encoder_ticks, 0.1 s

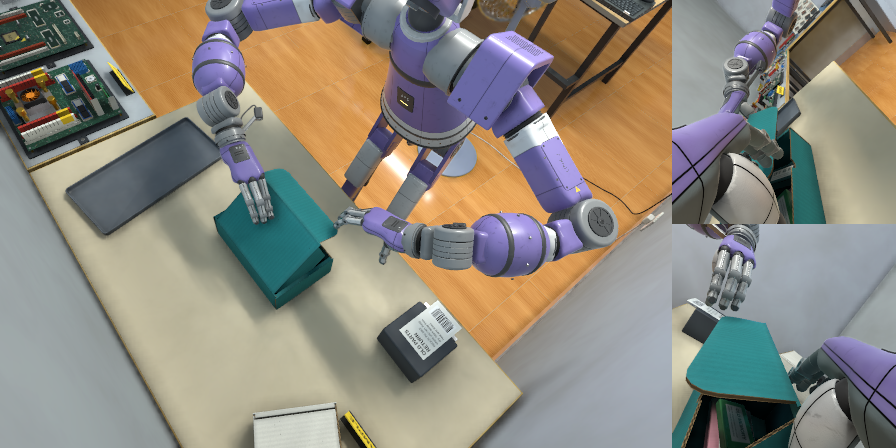R joints 75 55 -64 110 103 -31 -39, 481 -50 127, 17 44 -88, 31 82 48, 96, tips 16 -9 123, 21 105 124, 4 107 125, -13 107 121. L joints 46 70 -25 121 112 -60 -62, 391 177 149, 18 -26 -95, 0 96 -27, 96, tips 15 12 123, 21 -106 124, 4 -106 125, -13 -107 122. Torso joints 454. Base. Camera 799 361 960, -42 -27 -87, -68 73 10
2903,2668,1316,3296,3215,1691,1608,96,16,-9,123,21,105,124,4,107,125,-13,107,121,2571,2850,1766,3424,3328,1370,1338,96,15,12,123,21,-106,124,4,-106,125,-13,-107,122,454,0,0,2048

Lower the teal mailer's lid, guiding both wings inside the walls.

2905,2667,1314,3297,3210,1690,1612,96,16,-8,123,22,106,124,4,107,125,-13,107,121,2625,2778,1705,3477,3213,1382,1462,96,15,12,123,21,-106,124,4,-106,125,-13,-108,122,454,0,0,2048
